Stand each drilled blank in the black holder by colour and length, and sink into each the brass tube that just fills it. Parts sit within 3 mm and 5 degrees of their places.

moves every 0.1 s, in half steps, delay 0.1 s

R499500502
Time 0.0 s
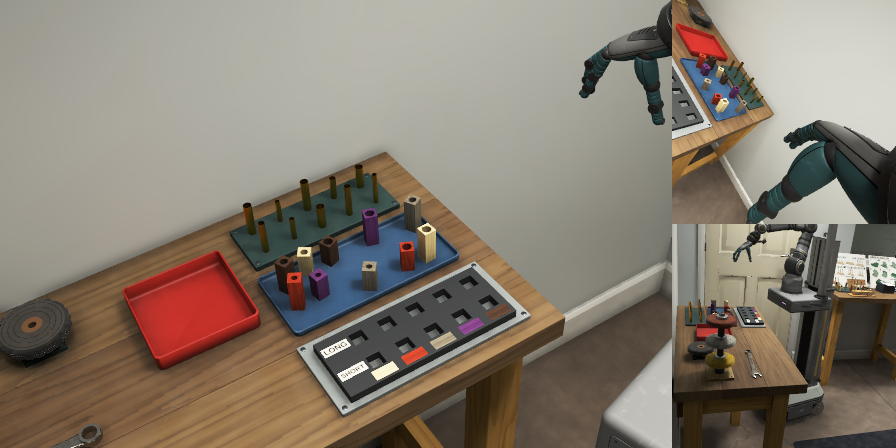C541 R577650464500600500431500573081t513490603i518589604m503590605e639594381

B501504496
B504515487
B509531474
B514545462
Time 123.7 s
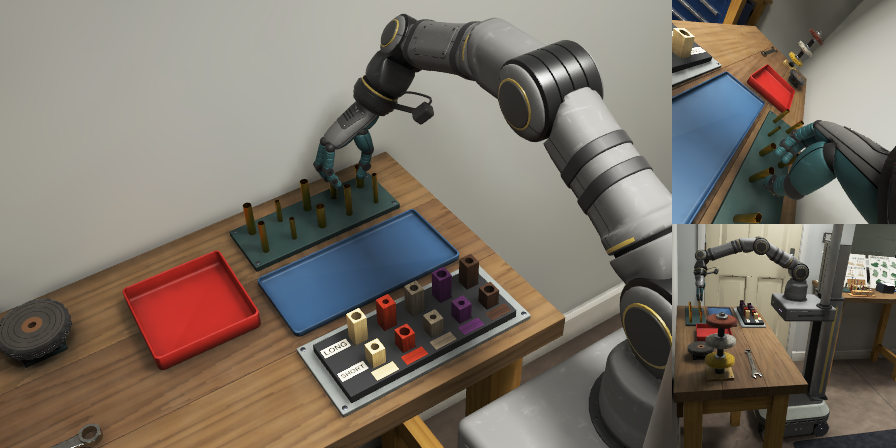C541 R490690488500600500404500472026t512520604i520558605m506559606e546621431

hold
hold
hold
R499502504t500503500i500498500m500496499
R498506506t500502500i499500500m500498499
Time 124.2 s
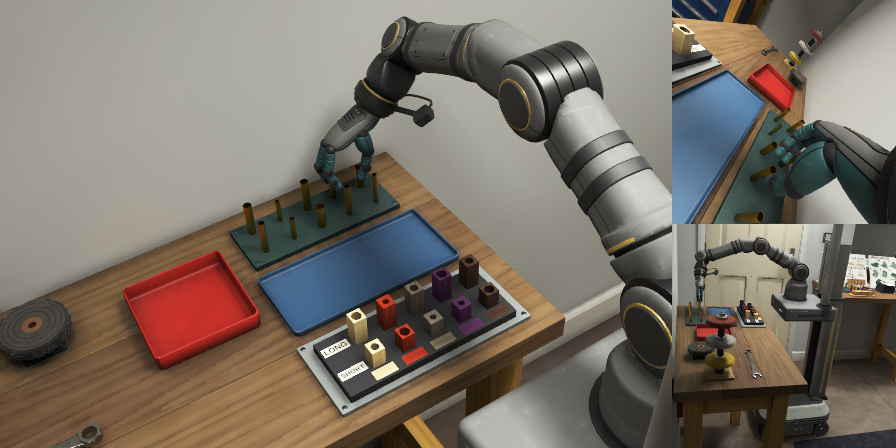C541 R490691488500600500404500473026t512520604i520558605m506559606e546621431

R498516506t501507499i499498500m500496499
R499520504t500503500i500497500m500498500
R500520500t500504499i500498500
R500514500t500499500
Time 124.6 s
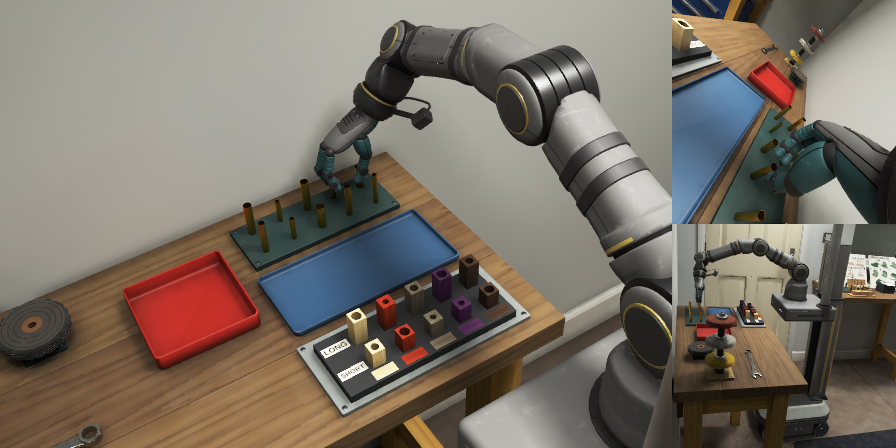C541 R489693489500600500404500472018t513525604i519556605m506555605e546623432

R502508501t500501500m500499500
Rt500505499i500497499m500497499
Rt500499500i501500500m500499500
Rt500504499i500497499m500497499
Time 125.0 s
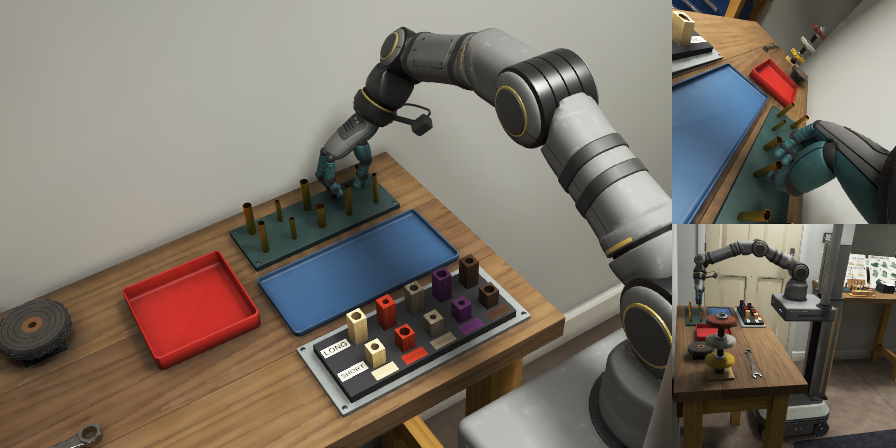C541 R489695489500600500404500473016t513526604i520555605m506554605e546624432

Rt500497501i500500501m500501501
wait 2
Rt500501500i500498500m500498500
Rt500504500i500494500m500495500
Rm500495500
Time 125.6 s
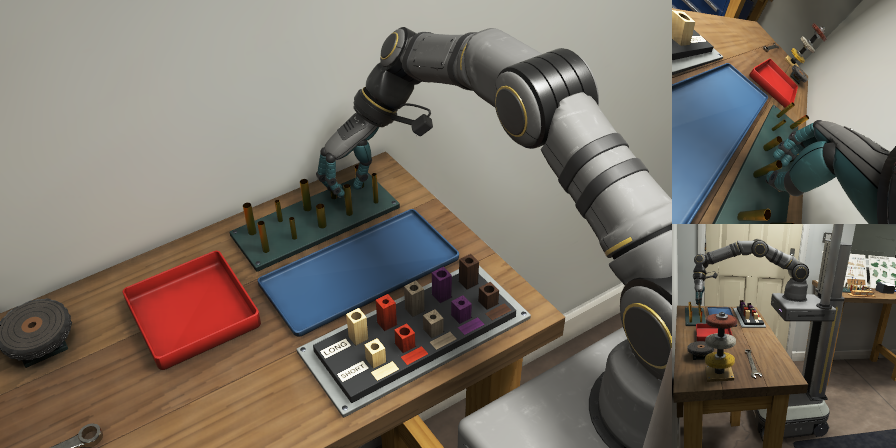C541 R489695489500600500404500472016t513525604i520554606m506554605e546624432

Rt500504500i500494500m500495500
Rt500504500i500494500m500495500
Rt500504500i500494500m500495500
Rt500501499i500498499m500499499
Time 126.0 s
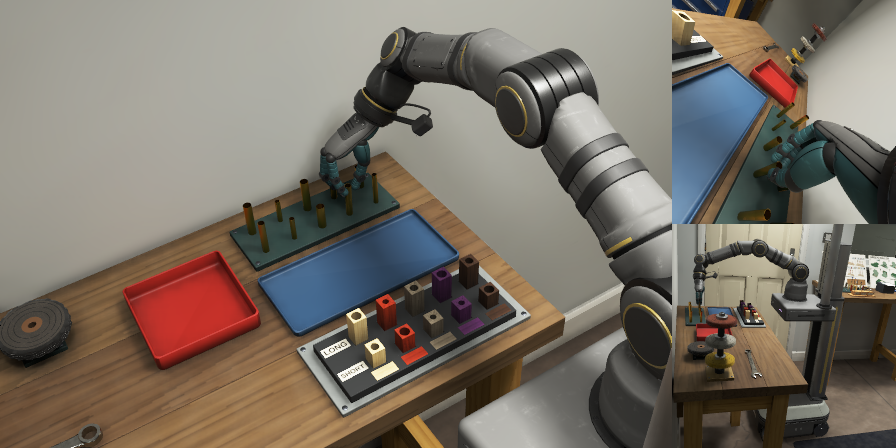C541 R489695489500600500404500472006t513529604i520547606m506548606e546624432

Rt500503499m500499499
Rt500503499
hold
hold
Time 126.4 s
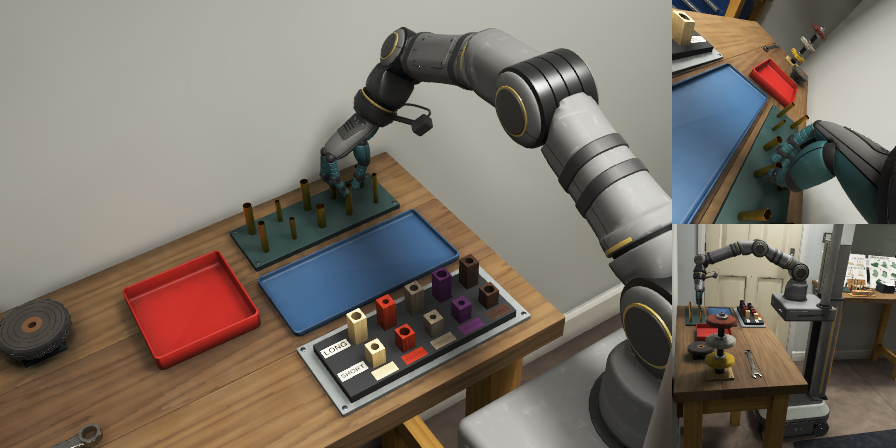C541 R489695489500600500404500472005t513529604i520546605m506547605e546624432

R500486500
R501470496
R507448481500496500500
R516434461500490500500
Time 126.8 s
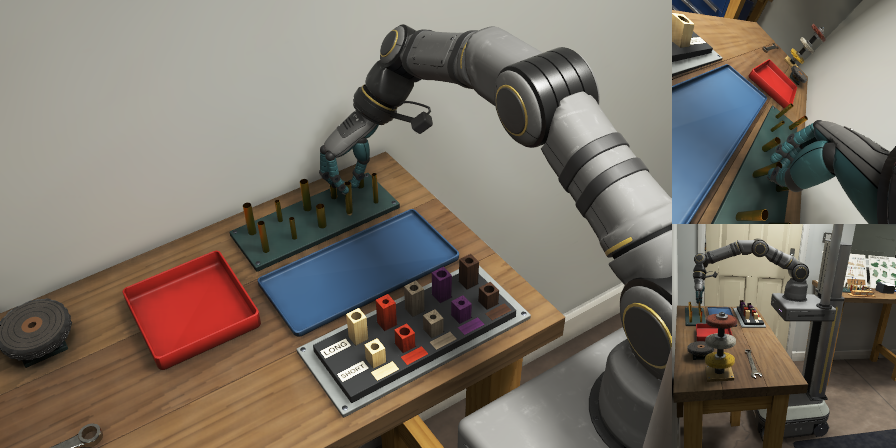C541 R489694489500600500404500472005t513529605i520547605m506547605e546623432

R527430427499480502500
R539436399499474502500e527404433
R547446379499470502500
R550456371499468502500
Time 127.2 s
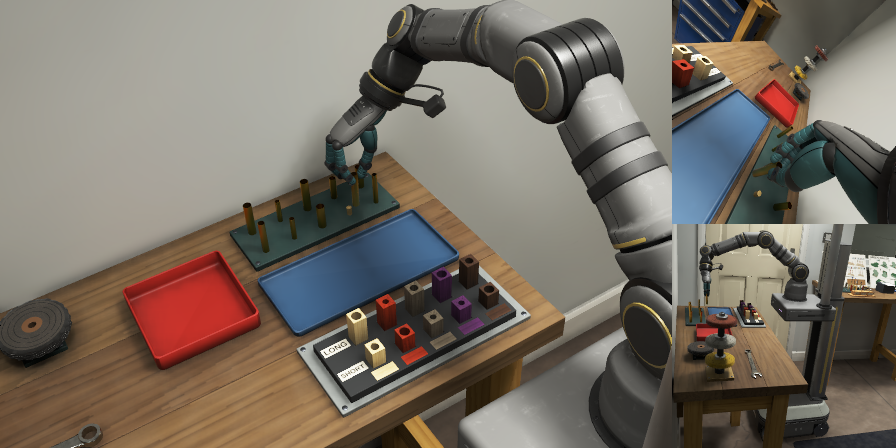C541 R493682478499600500407499463005t513529605i520547605m506547605e549610424

R551466369499466502500
R551474369499466502500
R549484373499466502500
R545496382497468501500
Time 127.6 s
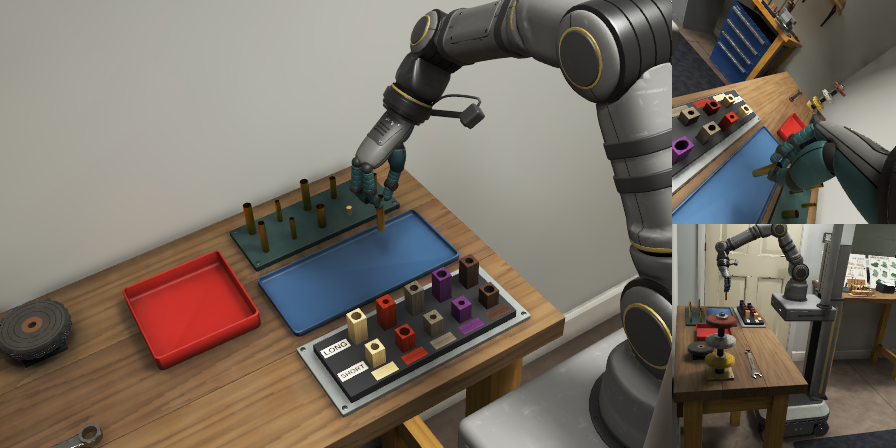C541 R502676456497600501416498446005t513529605i520547605m506547605e556596410

R536512405498474499500
R528524430498480499500
R516528459
R507524481
